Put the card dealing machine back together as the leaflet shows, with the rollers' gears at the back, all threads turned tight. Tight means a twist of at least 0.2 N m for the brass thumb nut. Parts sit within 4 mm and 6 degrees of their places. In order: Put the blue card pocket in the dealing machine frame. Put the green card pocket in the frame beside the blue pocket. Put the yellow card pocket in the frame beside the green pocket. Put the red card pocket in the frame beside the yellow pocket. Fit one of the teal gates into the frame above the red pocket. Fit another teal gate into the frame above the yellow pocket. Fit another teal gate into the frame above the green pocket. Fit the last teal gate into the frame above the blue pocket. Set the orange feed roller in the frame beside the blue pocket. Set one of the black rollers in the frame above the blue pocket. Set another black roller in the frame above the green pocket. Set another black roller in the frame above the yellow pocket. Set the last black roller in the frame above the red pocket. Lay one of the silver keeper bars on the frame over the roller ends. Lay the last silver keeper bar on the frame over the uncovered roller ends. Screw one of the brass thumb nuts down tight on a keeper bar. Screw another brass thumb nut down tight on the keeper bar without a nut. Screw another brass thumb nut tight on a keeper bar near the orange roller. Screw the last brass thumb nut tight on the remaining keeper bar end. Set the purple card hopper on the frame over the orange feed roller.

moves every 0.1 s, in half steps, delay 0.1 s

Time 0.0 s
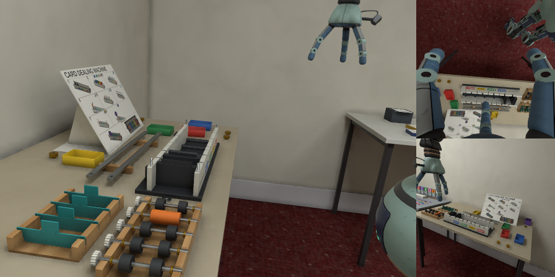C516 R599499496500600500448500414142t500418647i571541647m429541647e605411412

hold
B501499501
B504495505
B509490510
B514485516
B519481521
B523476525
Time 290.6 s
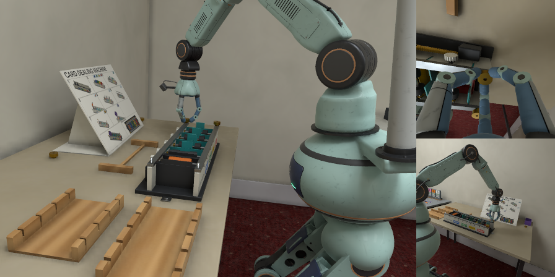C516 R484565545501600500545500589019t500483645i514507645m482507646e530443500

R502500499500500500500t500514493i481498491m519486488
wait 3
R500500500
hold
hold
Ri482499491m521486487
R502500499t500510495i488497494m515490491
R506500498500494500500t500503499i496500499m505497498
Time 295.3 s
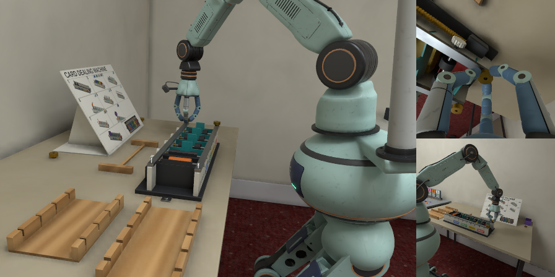C516 R484565545500600500506500600019t500483645i517505645m486512645e530443500

R498498501501540502500i472494484m520479483
R501498502501530502500t500519490i472497485m518477484
R501498502500520500500
R500500500500500500500t500518490i471499485m515475485
Rm515474484
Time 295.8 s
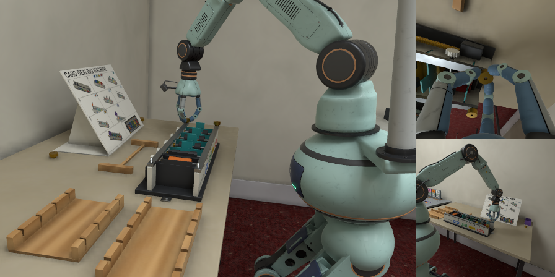C516 R484565545500600500536500593020t500483646i518503645m489514645e530443500

Ri471500485m515473484
hold
Ri471500486m515473484
Ri475495486m515475484
R499500498500498500500t500509496i489495495m509489494
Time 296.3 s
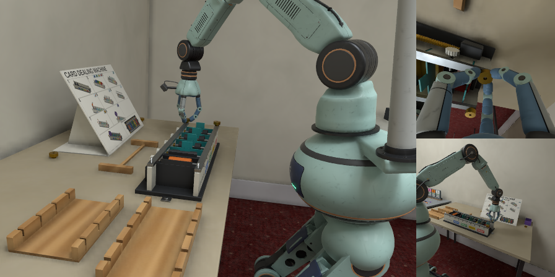C516 R484565545500600500532500595019t500482646i513511645m488512645e530443500

R499500498500494500500t500499500i502497500m500501500
R499500498500490500500t500498500i504498500m498501500
R499500498500488500500t500496500i505499500m496502500
R500502500500490500500t500492500i509502500m491502500
R500500500500494500500t500492501i509504501m489502501
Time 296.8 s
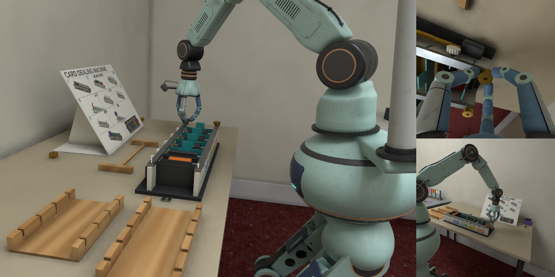C516 R484565545500600500525500597025t500479646i517510646m485515645e530443500

R502488499500488500500m492500501
R500468500500474500500i503502501
R500468500502450499500t500499500i501501500
R500484500502426499500
R500498500499412498500
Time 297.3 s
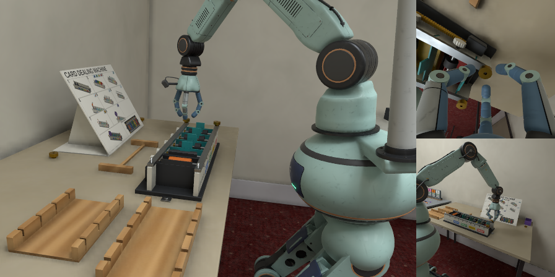C516 R484560545500600500503500600041t500471647i525514647m476515646e531441498

R500502500499406498500m499499500
R500500500500406500500
R500500500500408500500
R500500500502406499500
R500500500502406499500
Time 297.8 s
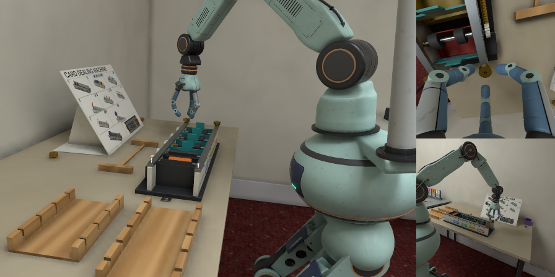C516 R484560545500600500426500568042t500471647i525514646m475514646e532441498

R500500500500404500500
R500500500499406498500
R500500500500416500500
R500500500500432500500
R500500500500458500500
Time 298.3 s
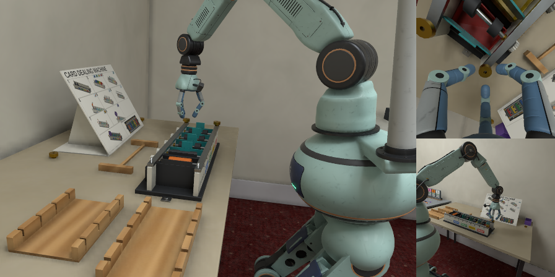C516 R484560545500600500400500496042t500471647i525514646m475514646e532441498

hold
hold
R500498500500500500500t500498500i501501500m499501500
R498484501500498500500i502501500m498501500
R496470501500494500500
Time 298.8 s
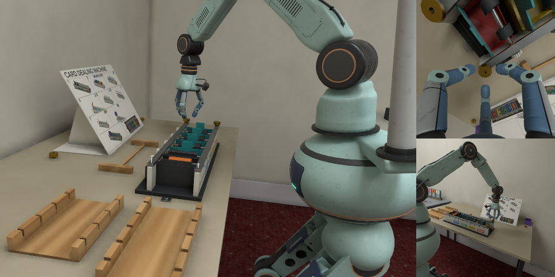C516 R484560545500600500404500471042t500471647i525514646m475514646e532441498

R487466502502484499500i501501500
R479468502502476499500
R475474502500472500500
R478480503500472500500
R483486504500476500500
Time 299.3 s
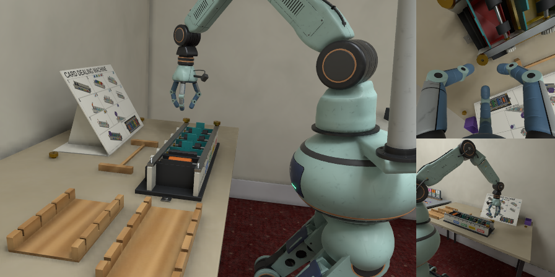C516 R481553545500600501409500458046t500469647i527515646m473515646e532439496

R489492502500486500500
R493496500500494500500
hold
R500500500
hold
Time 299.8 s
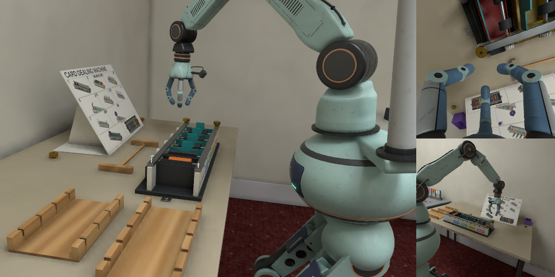C516 R477550545500600500416500445046t500469647i527515646m473515646e531439496

hold
B501498500
B504494500
B506489500
B509485500
B511481500
B513477500
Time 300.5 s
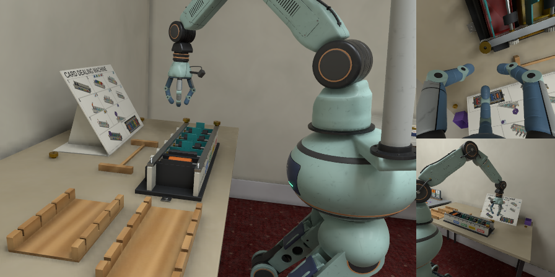C516 R476550550500600501416500445046t500469647i527515646m473515646e530439500

B515474500
B517471500
B519468501
B520466501
B521465500
